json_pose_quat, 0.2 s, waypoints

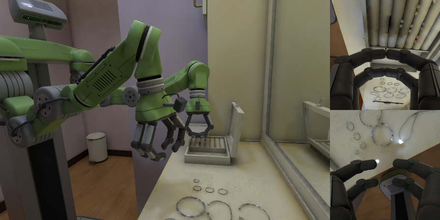R 636 -266 122, 12 4 -99, -50 -86 -9, 24, tips 18 -20 130, 18 20 131, -18 20 130, -18 -20 130. L 690 13 63, 2 -26 -97, 100 9 -1, 0, tips 18 7 130, 18 -6 130, -18 -6 130, -18 6 130. Camera 752 -654 311, -26 94 -20, 96 26 -5
{"right": {"position": [0.636, -0.266, 0.122], "rotation": [0.034, -0.963, 0.261, -0.054], "gripper": 0.024, "thumb": [0.018, -0.020, 0.130], "index": [0.018, 0.020, 0.131], "middle": [-0.018, 0.020, 0.130], "ring": [-0.018, -0.020, 0.130]}, "left": {"position": [0.690, 0.013, 0.063], "rotation": [0.094, 0.667, 0.734, -0.089], "gripper": 0.000, "thumb": [0.018, 0.007, 0.130], "index": [0.018, -0.006, 0.130], "middle": [-0.018, -0.006, 0.130], "ring": [-0.018, 0.006, 0.130]}}

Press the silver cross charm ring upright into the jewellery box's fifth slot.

{"right": {"index": [0.018, 0.021, 0.131]}, "left": {"position": [0.692, 0.016, 0.060], "rotation": [0.086, 0.693, 0.710, -0.085], "thumb": [0.018, 0.004, 0.128], "index": [0.018, 0.001, 0.126], "middle": [-0.018, 0.001, 0.126], "ring": [-0.018, -0.002, 0.125]}}
